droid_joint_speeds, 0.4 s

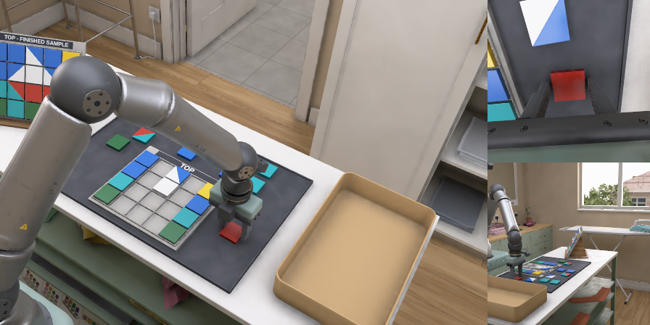R joints 13 34 -15 106 13 41 -33, 502 -207 885, 1 0 -100, -2 -100 0, 53. Torso joints 509. Base. Camera -135 -557 1818, 63 33 -70, 53 -85 7

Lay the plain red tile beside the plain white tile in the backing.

[-0.04, -0.02, -0.03, 0.00, 0.01, 0.03, 0.00, 0.64, 0.000, 0.000, 0.000, 0.000]
